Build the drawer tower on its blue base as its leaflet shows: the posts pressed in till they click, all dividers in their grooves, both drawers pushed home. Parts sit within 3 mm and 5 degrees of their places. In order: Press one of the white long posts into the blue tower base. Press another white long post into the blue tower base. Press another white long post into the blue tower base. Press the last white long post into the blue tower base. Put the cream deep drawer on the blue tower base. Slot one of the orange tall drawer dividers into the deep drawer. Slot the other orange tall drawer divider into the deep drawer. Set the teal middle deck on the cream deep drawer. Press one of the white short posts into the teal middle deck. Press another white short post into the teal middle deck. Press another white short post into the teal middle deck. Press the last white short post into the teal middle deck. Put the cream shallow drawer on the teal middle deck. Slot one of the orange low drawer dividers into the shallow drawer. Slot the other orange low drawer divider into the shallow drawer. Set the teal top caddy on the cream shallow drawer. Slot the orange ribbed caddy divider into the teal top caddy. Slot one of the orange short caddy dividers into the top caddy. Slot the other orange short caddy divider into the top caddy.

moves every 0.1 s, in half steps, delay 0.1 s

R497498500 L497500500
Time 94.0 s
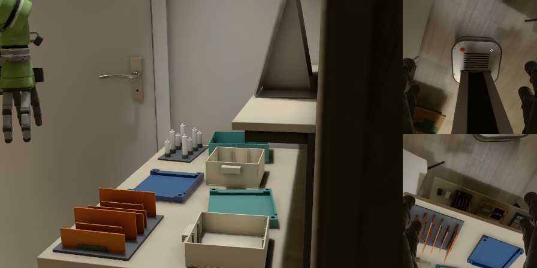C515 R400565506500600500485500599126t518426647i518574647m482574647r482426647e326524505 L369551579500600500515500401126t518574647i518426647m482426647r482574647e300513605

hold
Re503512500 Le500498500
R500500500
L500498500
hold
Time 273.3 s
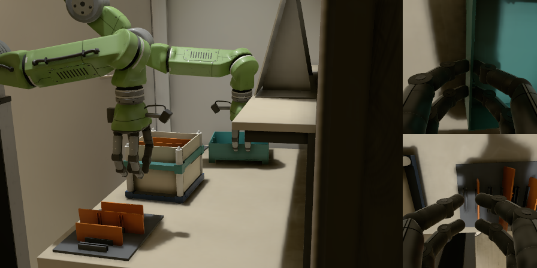C515 R461588487501600502473502404012t518486647i518515647m482514646r482486647e383527497 L530603591502599513515487598000t519506646i518493646m482494646r482506646e453526590

R472544439
R482532462 Lr500465475
R492516483497500500500
R496504496
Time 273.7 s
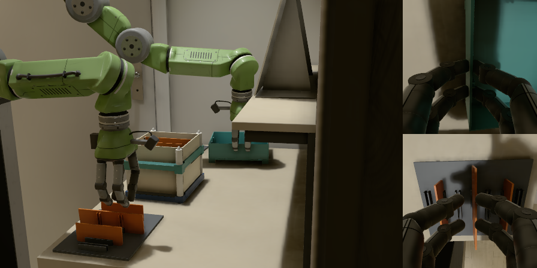C515 R456597476500600501474501404012t518486647i518515647m482514646r482486647e381529497 L529603591502599513515487598000t519506646i518493646m482494646r482506646e453526590

hold
hold
hold
hold
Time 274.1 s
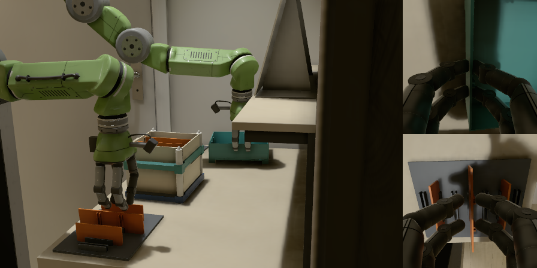C515 R456597475501600500474500404012t518486647i518515647m482514646r482486647e381529497 L530603591502599513514487598000t519506646i518493646m482494646r482506646e453526590

L497490500
L497482500
L497470500
L497458500
L497440497500498500500
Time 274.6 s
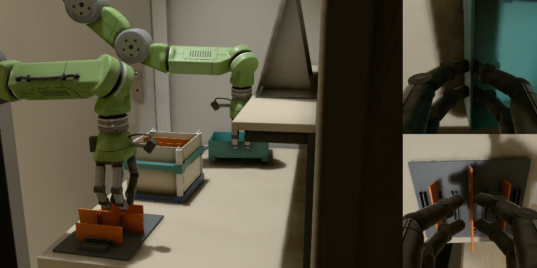C515 R456597475500600500474500404012t518486647i518515647m482514646r482486647e381529497 L529598591502599512514487598000t519506646i518493646m482494646r482507646e452526590

L493428493500494500500m500535477r500464474
L486414478501484501500
L475408466500474503500
L471416456501468504500
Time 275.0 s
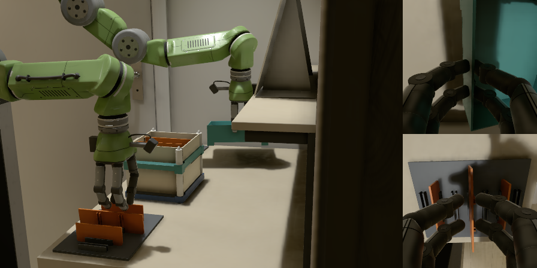C515 R456597475500600500474500404012t518486647i518515647m482514646r482486647e381529497 L527580587501599512504488599000t519506646i518494645m482494646r482507646e450525589

L467432452501464504500
L466446450501462504500
L467456452501462504500
L467464452503462506500
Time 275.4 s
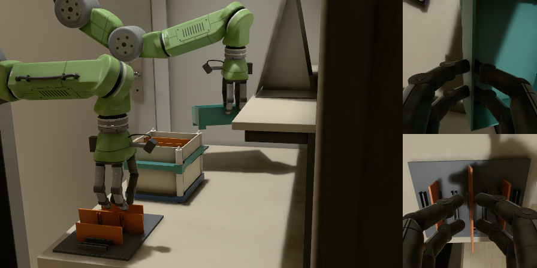C515 R456597475500600500474500404012t518486647i518515647m482514646r482486647e381529497 L520569577496599511478488597000t519506646i518494645m482494646r482507646e449523585

L466470450503462506500
L466474450503462506500
L466476450503462506500
L467478452503462506500
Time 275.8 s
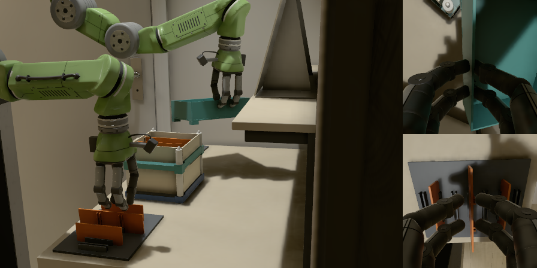C515 R456597475500600500474500404012t518486647i518515647m482514646r482486647e381529497 L513563566490599510452486587000t519506646i518494645m482494646r482507646e447520581

L466482450503464506500
L464486451504464504500
L466488453505462506500
L467490454505462506500
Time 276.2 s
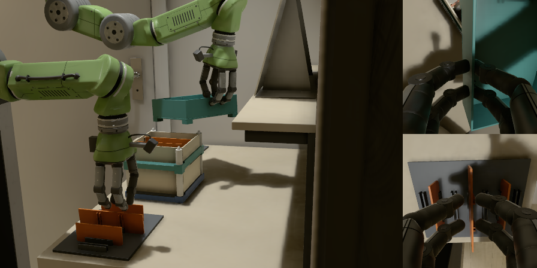C515 R456597475500600500474500404012t518486647i518515647m482514646r482486647e381529497 L507560557485598509434483573000t519506646i518494645m482494646r482507646e445513577

L467492452505464506500
L466496453505464506500
L466500453507464505500m500534478r500464473
L467506454507466505500
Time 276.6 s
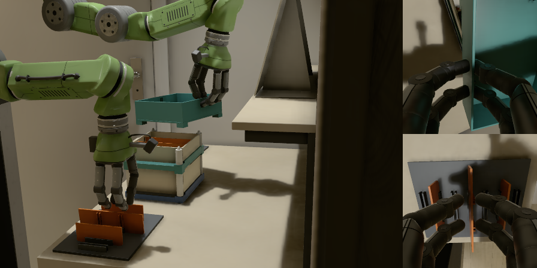C515 R456597475500600500474500404012t518486647i518515647m482514646r482486647e381529497 L499560545479597509416477548000t519506646i518494645m482494646r482507646e444510573

L471510459507468505500
L478516469504476504500
L485520481503484503500e500510492
L492512491e500504497
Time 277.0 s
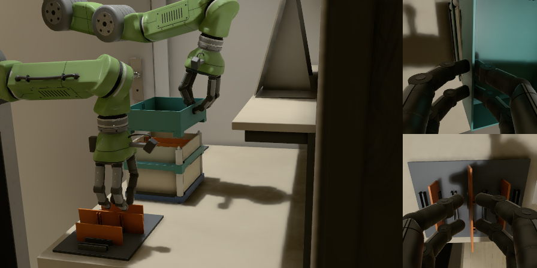C515 R456597475501600500474500404012t518486647i518515647m482514646r482486647e381529497 L495563539475596508409474532000t519506646i518494645m482494646r482507646e443511570

Le501500499
hold
L497498503499500501500
L497500503
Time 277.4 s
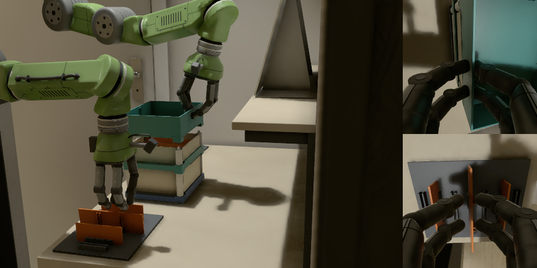C515 R456597475501600500474500404012t518486647i518515647m482514646r482486647e381529497 L494564538475596508409473531000t519506646i518494645m482494646r482507646e443511570

L500506503e504498499
L501510501501498501500e506498497
L500510503e506498497
L499510501500500503500m500533478r500463472e504498499
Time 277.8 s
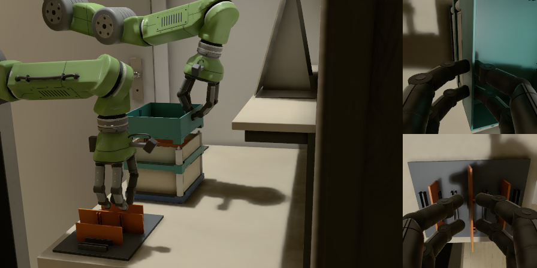C515 R456597475500600500474500404012t518486647i518515647m482514646r482486647e381529497 L495566538474596508408473530000t519506646i518494645m482494646r482507646e443512570

L499508501e504498499
L497506503e501498499
L497504503e501498499
L499506501e501498499
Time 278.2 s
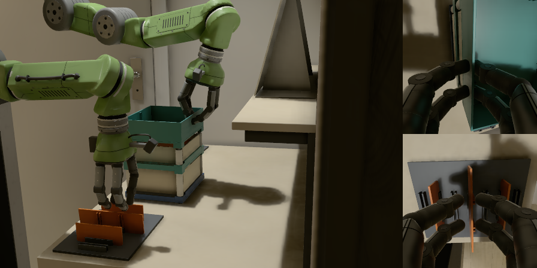C515 R456597475501600500474500404012t518486647i518515647m482514646r482486647e381529497 L495568538473596508409472530000t519506646i518494645m482494646r482507646e443511570

L497506500e501500499
L497504500e501502499
L499502501e501500499
Le501500499
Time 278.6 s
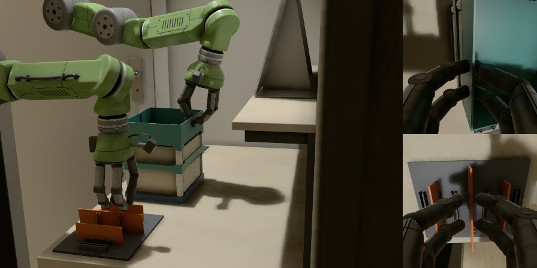C515 R456597475501600500474500404012t518486647i518515647m482514646r482486647e381529497 L495569538473596507409472530000t519506646i518494645m482494645r482507646e443512570

hold
hold
R499514499 L499504501t500486492i500519490m500518491r500479488
R497530497 Lt500501500i500501500m500501500r500499500
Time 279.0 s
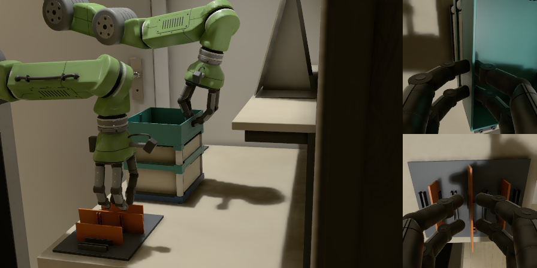C515 R456599475500600500474500404012t518486647i518515647m482514646r482486647e381529497 L495569538473596507409472530000t519507647i518494645m482494646r482508646e444512570

R497540500 Li500499500m500499500r500501500
R499540501t500503500i500497500m500498500r500503500 Lt500500499i500498500m500498500
R499530501t500505500i500495500m500496500r500505500 Lt500500499i500498500m500498500r500500499
R499518501500500500500t500505500i500495500m500496500r500505500 L497500503t500501499i500497500m500497500r500501499
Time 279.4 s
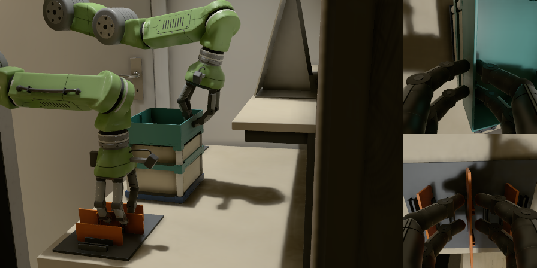C515 R456606475500600500474500404008t518489647i518512647m482512646r482488647e382532497 L495570538473596508409472530002t519509647i518492646m482492646r482510647e444512570

R499508501t500505500i500495500m500495500r500505500 L497492503t500507500i500492501m500492501r500506500
Rt500505500i500495500m500495500r500505500e501502499 L497484503t500508500r500507500e500482500
Rt501500500i500495500m500495500r500505500 L499472501t500505500i500496500r500504500
Rt500502499i500497499m500498499r500502499 L501464504500500497500t500501500i500499500m500498500
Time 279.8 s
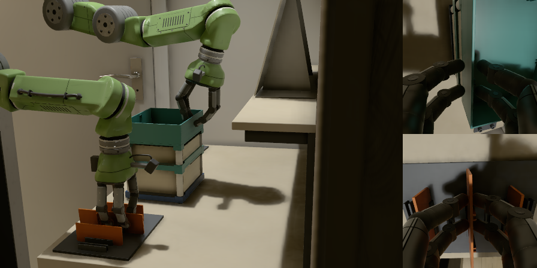C515 R456607475500600500474500404000t518492647i518508648m482508647r482492647e382532497 L495567538473596507409472530016t519517646i518485646m482485647r482516646e444509570

Rt500512494i500483491m500485492r500516492 L512466522500500494500t500499500
Rt500522487i500471481m500472482r500530481 L526472544498500491500
Rt500528482i500463473m500464475r500537473 L543482566495500486500
Rt500527483i500464474m500465476 L554490581495500483500
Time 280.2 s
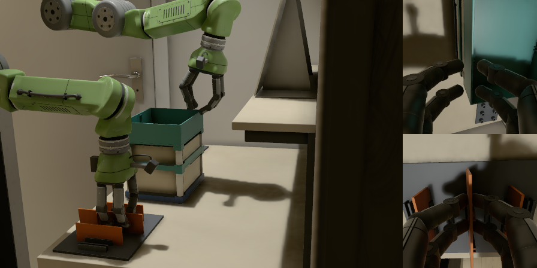C515 R456607475500600500474500404000t518494646i518506646m482506645r482494646e382532497 L501561546480598506407479530015t519516646i518485646m482484646r482516646e443507575

Rr500536475 L558496585494500481500
Rt500526484r500535475 L558500585495500480500
L555506582497500481500
L551510575495500483500
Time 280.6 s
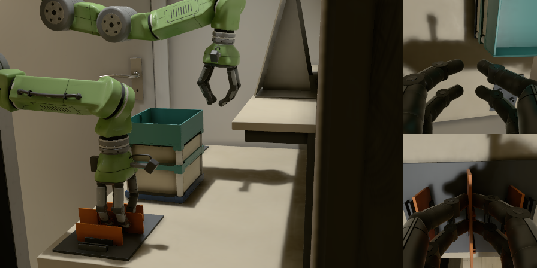C515 R456607475500600500474500404000t518494646i518506646m482506645r482494646e382532497 L514561564493600502405493531015t519516646i518485646m482484646r482516646e444512583

L538512554496500487500
L522512534499500490500
L506508516
hold
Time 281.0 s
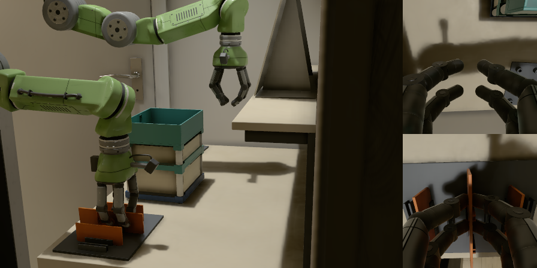C515 R456607475500600500474500404000t518494646i518506646m482506645r482494646e382532497 L520564573500600500405500531015t519516646i518485646m482484646r482516646e445515586

L497498500
hold
R497498500
R497494500
R497488500
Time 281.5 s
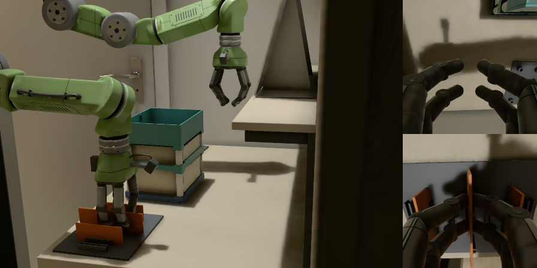C515 R455607475500600500474500404000t518494646i518506646m482506645r482494646e382532497 L520564573500600500405500531015t519516646i518485646m482484646r482516646e445515586

R499480499
R500472500
R504458502
R510444505
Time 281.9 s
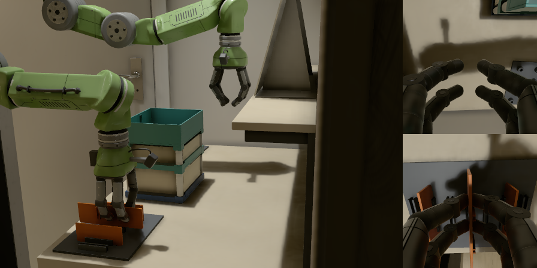C515 R456602475500600500474500404000t518494646i518506646m482506645r482494646e382531497 L520564572500600500405500531015t519516646i518485646m482484646r482516646e445515586

R516426515
R520412528499500501500
R517410546
R515412559
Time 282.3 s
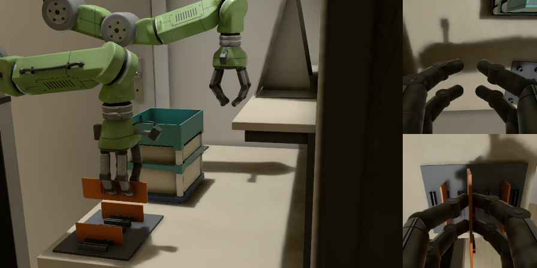C515 R459586479501600499474499404000t518494646i518506646m482506645r482494646e384526497 L520564572500600500405500531015t519516646i518485646m482484646r482516646e445515586

R515418570
R517424576499502501500
R523432579
R527436584
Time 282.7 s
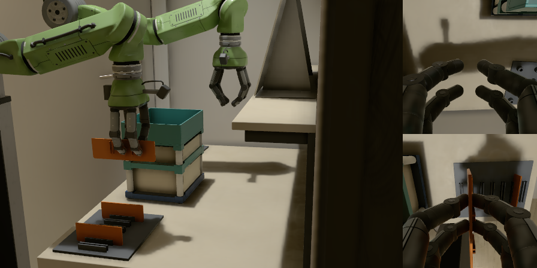C515 R463569494500600498473498404000t518494646i518506646m482506645r482494646e388520498 L520564572500600500405500531015t519516646i518485646m482484646r482516646e445515586

R529442587499500501500
R532448589
R533454591
R535458592500500500500
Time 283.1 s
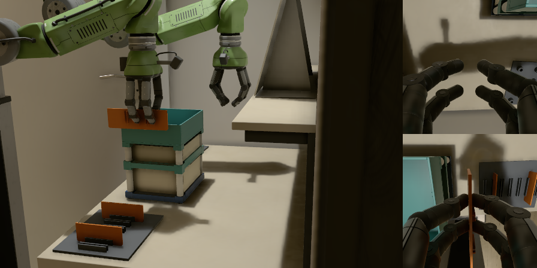C515 R471557515500600497473497404000t518494646i518506646m482506645r482494646e398514503 L520564572500600500405500531015t519516646i518485646m482484646r482516646e445515586

R535468595
R533478597500502500500
R532494592e552482542
R530510584500500500500e543486539
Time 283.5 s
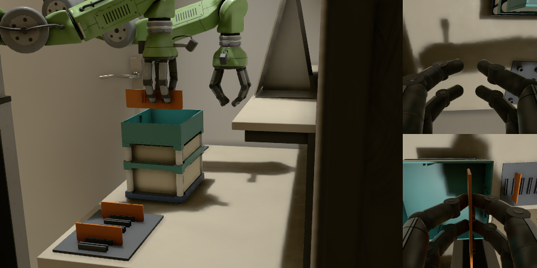C515 R478552533499600495472495404000t518494646i518506646m482506645r482494646e409509511 L520564573500600500405500531015t519516646i518485646m482484646r482516646e445515586

R521526556e528506528 Le503498500
R508532527
R501522507
hold
